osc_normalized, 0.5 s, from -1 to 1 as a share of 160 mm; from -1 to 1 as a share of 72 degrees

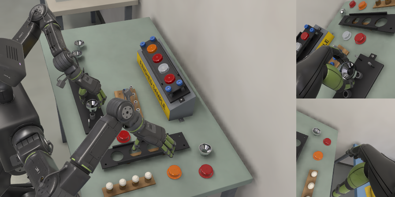R 371 -456 252, 0 0 -100, 87 -50 0, 96, tips 15 -12 123, 21 106 124, 4 106 125, -13 107 122, -28 104 102. L 343 -31 101, 1 -1 -100, -77 64 -1, 46, tips 15 -17 124, 24 -78 125, 6 -78 125, -10 -43 56, -22 -42 51. Base. Camera -95 -1113 1261, 40 60 -70, 86 -51 5

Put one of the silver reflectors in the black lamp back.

[0.001, -0.002, -0.001, 0.000, 0.000, 0.000, -1.00, 0.000, 0.000, 0.000, 0.000, 0.000, 0.000, 0.000, 0.000, 0.000, 0.000, 0.000, 0.000, 0.000, 0.000, 0.000, -0.012, 0.010, -0.147, -0.003, 0.004, 0.001, 0.34, 0.000, 0.000, 0.000, 0.000, 0.000, 0.000, 0.000, 0.000, 0.000, 0.000, 0.000, 0.000, 0.000, 0.000, 0.000, 0.000, 0.000, 0.000]
